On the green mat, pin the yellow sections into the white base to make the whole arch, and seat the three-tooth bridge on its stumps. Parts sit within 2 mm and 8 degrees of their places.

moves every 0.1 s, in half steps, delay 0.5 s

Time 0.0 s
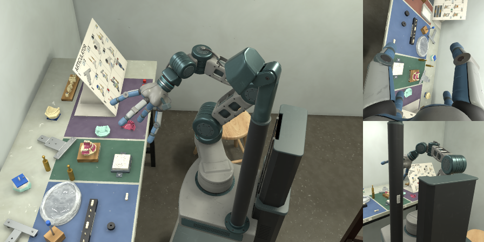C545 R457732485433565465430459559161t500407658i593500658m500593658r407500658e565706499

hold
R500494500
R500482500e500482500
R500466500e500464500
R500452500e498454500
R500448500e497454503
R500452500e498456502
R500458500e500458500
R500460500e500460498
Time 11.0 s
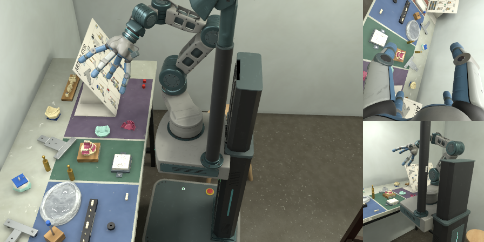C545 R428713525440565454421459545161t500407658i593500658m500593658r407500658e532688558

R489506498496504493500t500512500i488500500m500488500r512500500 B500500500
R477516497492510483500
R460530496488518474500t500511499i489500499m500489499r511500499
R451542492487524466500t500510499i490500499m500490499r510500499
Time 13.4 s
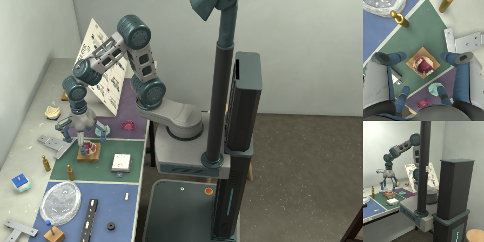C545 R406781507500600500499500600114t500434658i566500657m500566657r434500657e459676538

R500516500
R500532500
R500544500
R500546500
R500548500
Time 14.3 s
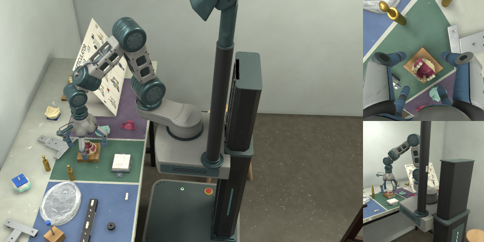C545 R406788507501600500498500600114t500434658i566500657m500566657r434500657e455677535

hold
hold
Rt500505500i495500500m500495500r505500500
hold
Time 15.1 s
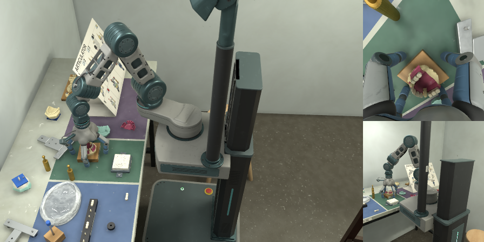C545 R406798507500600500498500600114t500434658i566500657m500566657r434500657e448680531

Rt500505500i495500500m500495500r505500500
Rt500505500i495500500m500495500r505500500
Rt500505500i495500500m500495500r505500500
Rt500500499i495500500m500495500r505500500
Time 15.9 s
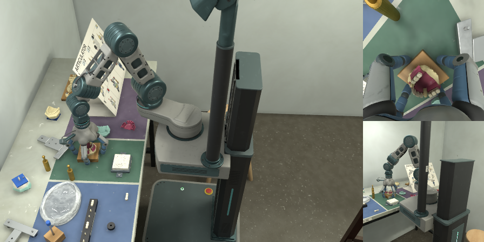C545 R406798507500600500498500600088t500447658i554500657m500554657r446500657e448680531

Rt500506499i492500499m500491499r507500499
Rt500509498i486500497m500486498r512500497
Ri486500497r513500497
Rm500487498
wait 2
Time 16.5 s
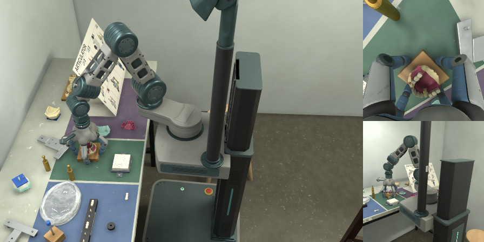C545 R406798507500600500498500600086t500447657i550500658m500552657r451500658e448680531

R494494499
R487488499
R476490495
R470494492
R468498493
R472502494
R481506496
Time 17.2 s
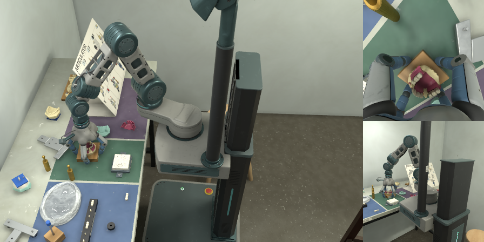C545 R405797507500600500498500600085t500447657i550500658m500552657r452500657e448680531

R491508498
R496504499
hold
hold
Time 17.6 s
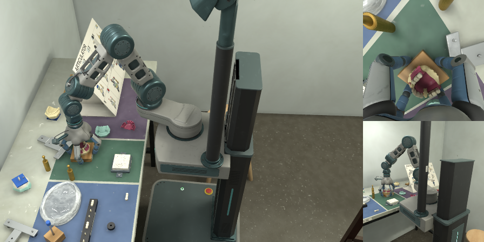C545 R398797505501600500498500600085t500447657i550500658m500552657r452500657e444682530

hold
R500500500t500504500i494500499m500494499r506500499
Rt500499500i501500500m500499500r501500500
Rt500498500i502500500m500502500r498500500
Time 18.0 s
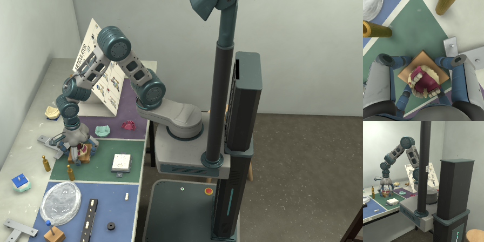C545 R397798505501600500498500600085t500447657i550500658m500552657r452500657e442682529

Rt500496500i504500500m500504500r496500500
Rt500494500i508500500m500506500r491500500
Rt500496500i507500500
Rt500499500i504500500
Rm500501500
R502490502i502500500
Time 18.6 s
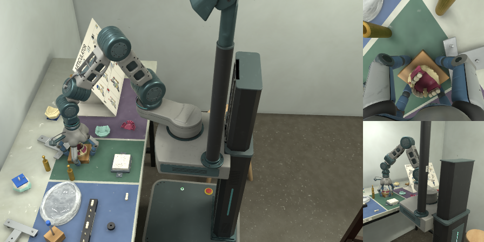C545 R397798505500600500498500600090t500445657i552500658m500554657r449500657e442682529

R504474501
R504450501i501500500
R502424500500502500500
R484418512500510500500
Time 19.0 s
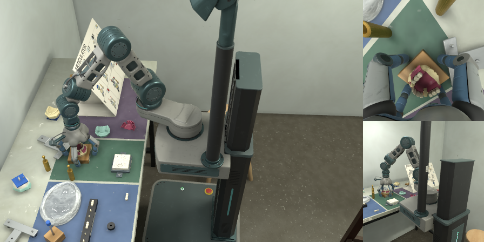C545 R397798505500600500498500600098t500441657i557500658m500558657r442500657e442682529

R458430532500524500500
R431450550500538500500
R417470561500546498500
R412480564500548498500
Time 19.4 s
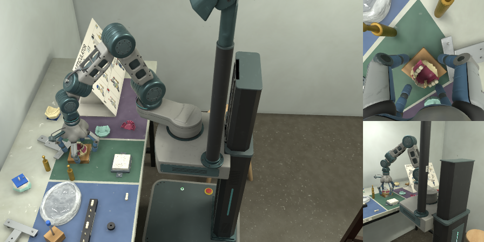C545 R398791505500600500499500600098t500441657i558500658m500558657r442500657e446680531

R410484567502550500500
R419486571502548502500
R432492582500544502500
R447498595500540502500
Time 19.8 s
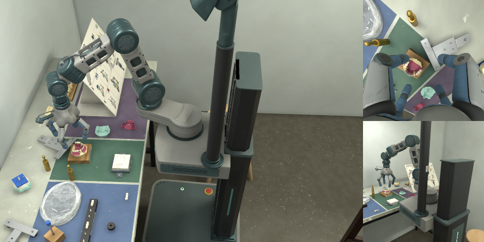C545 R385776514500600500523500597098t500441657i558500658m500558657r442500657e447679535

R461502603500536502500e473522545
R474506606500528502500
R485506610500520502500
R495506610500512500500
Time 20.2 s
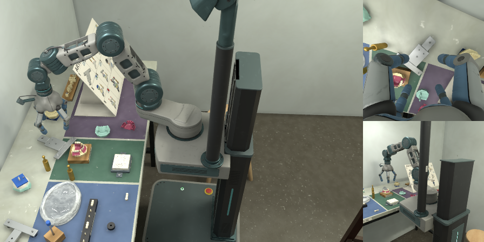C545 R368773530501600500555500583098t500441657i558500658m500558657r442500657e435684538

R503508610
R508508611
R508508611
R507508609
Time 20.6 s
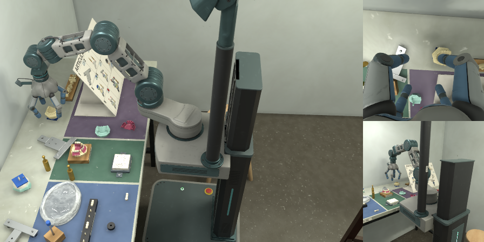C545 R362774553500600500572500569098t500441657i558500658m500558657r442500657e431688548

R508508611502500502500
R509508609
R510510602
R509518588
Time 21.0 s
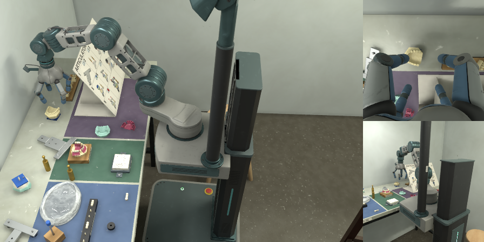C545 R364776577501600499574500568098t500441657i558500658m500558657r442500657e431691560

R509530570
R506536546
R503536524
R502526508
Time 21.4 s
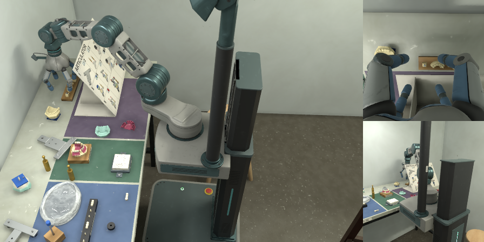C545 R366778600500600500573500568098t500441657i558500658m500558657r442500657e430696571

R500512502
hold
hold
R500500498
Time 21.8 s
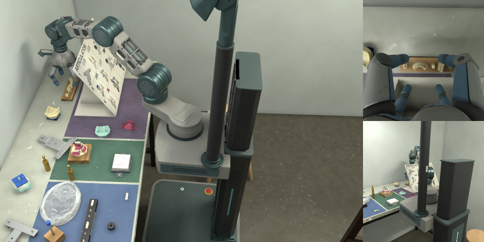C545 R368784610500600500574500568098t500441657i558500658m500558657r442500657e429700576

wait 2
R502510502e502506510
R503522503
R503530503500502500500
R500532500
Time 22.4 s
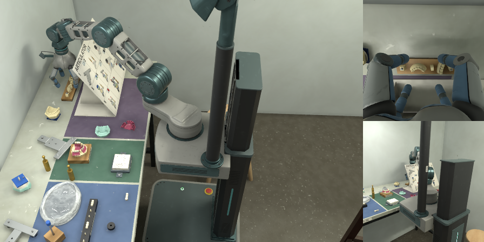C545 R368787611500600500574500568098t500441657i558500658m500558657r442500657e428701577

R500532498
R500530502
R500526500
R500522500
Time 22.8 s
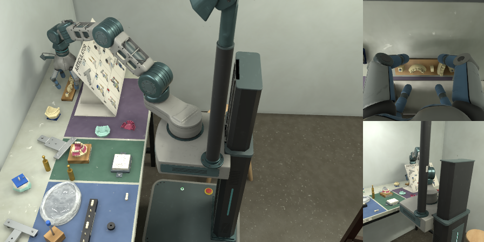C545 R368790611500600500574500568098t500441657i558500658m500558657r442500657e429702578

R500512500
hold
hold
Rt500505500i495500500m500495500r505500500
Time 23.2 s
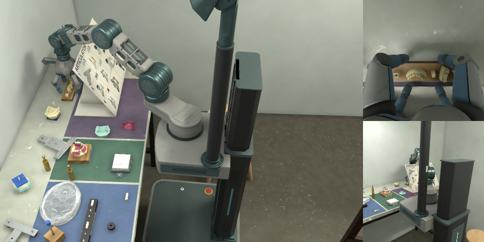C545 R368797611500600500574500567098t500441657i558500658m500558657r442500657e427705579

hold
Rt500505500i495500500m500495500r505500500
Rt500505500i495500500m500495500r505500500
Rt500505500i495500500m500495500r505500500
Rt500505500i495500500m500495500r505500500
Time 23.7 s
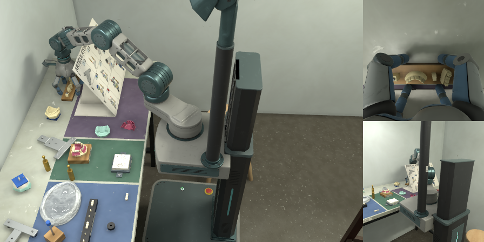C545 R368799611500600500574500567098t500442657i558500657m500558657r442500657e426705579

Rt500499500i495500500m500495500r505500500
Ri495500500m500495500r505500500
Rt500498500i495500500m500499500r505500500
Ri500500499r505500500
